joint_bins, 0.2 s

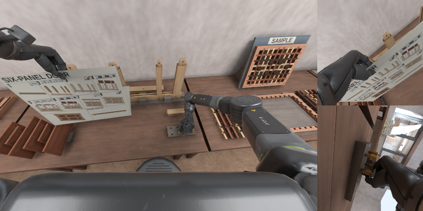R joints 63 23 -107 54 -47 106 -33, 306 -132 51, -52 73 -44, -81 -58 0, 2, tips 15 35 125, 16 60 126, 6 44 65, -10 41 58, -22 40 53. L joints 80 83 -52 121 80 -85 37, 394 371 411, 0 0 -100, -100 -2 0, 0, tips 16 -40 125, 23 -54 125, 5 -52 126, -12 -50 122, -28 -51 109. Torso joints 394. Base. Head 0 55. Camera 62 1 677, 57 0 -82, 0 -100 0

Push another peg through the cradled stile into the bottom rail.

132 133 129 138 129 127 134 0 128 128 128 128 128 128 128 128 127 128 128 128 128 129 127 128 128 128 128 128 128 128 0 128 128 128 127 129 127 128 128 128 128 128 128 128 128 128 128 128 128 128 128 128
